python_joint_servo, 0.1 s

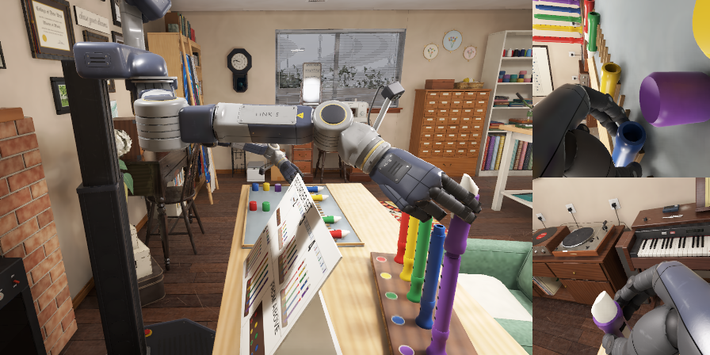R joints 81 86 -89 56 42 -39 119, 539 -765 310, 79 -17 -59, -21 -98 0, 21, tips 16 28 124, 23 64 125, 6 63 125, -10 42 56, -22 42 51. L joints 31 54 -68 33 116 -57 -148, 660 171 27, 66 -23 -72, 26 96 -7, 37, tips 15 -21 124, 24 -73 125, 6 -73 125, -10 -40 67, -21 -39 60. Torso joints 676. Base. Camera 128 -1125 496, 26 92 -29, 96 -27 -1
right.servo_j([1.413, 1.504, -1.549, 0.980, 0.732, -0.689, 2.072])
right.gripper.move(0.021)
right.move_thumb(0.016, 0.028, 0.124)
right.move_index(0.023, 0.064, 0.125)
right.move_middle(0.006, 0.063, 0.125)
right.move_ring(-0.010, 0.042, 0.056)
right.move_little(-0.022, 0.042, 0.051)
left.servo_j([0.544, 0.944, -1.187, 0.584, 2.023, -1.000, -2.583])
left.gripper.move(0.037)
left.move_thumb(0.015, -0.021, 0.124)
left.move_index(0.024, -0.073, 0.125)
left.move_middle(0.006, -0.073, 0.125)
left.move_ring(-0.010, -0.040, 0.067)
left.move_little(-0.021, -0.039, 0.060)
torso.move(0.676)
base.move(0.000, 0.000, 0.000)

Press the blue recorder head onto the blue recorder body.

right.servo_j([1.409, 1.503, -1.550, 0.974, 0.738, -0.689, 2.066])
right.gripper.move(0.006)
right.move_thumb(0.017, 0.050, 0.117)
right.move_index(0.022, 0.051, 0.121)
right.move_middle(0.006, 0.052, 0.121)
right.move_ring(-0.011, 0.042, 0.056)
right.move_little(-0.021, 0.041, 0.051)
left.servo_j([0.544, 0.944, -1.187, 0.584, 2.023, -1.000, -2.582])
left.gripper.move(0.038)
left.move_thumb(0.015, -0.020, 0.124)
left.move_middle(0.006, -0.074, 0.125)
left.move_ring(-0.010, -0.041, 0.066)
